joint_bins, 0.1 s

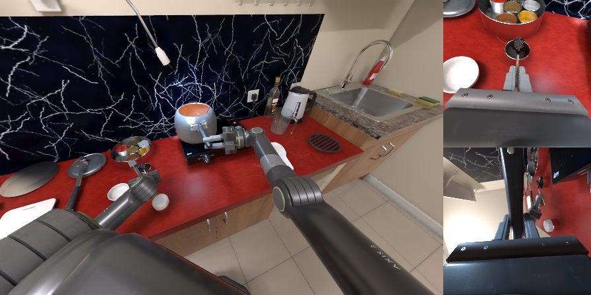R joints 68 -20 22 84 -83 -1, 537 273 1008, -42 90 -12, 2 -13 -99, 26. L joints -18 39 126 -13 -83 -109, 374 516 855, 46 67 -59, 82 -57 0, 6. Torso joints 700. Camera 132 36 1417, 67 28 -68, 39 -92 0

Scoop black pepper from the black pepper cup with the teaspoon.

128 128 128 128 128 128 52 128 128 128 128 128 128 0 128
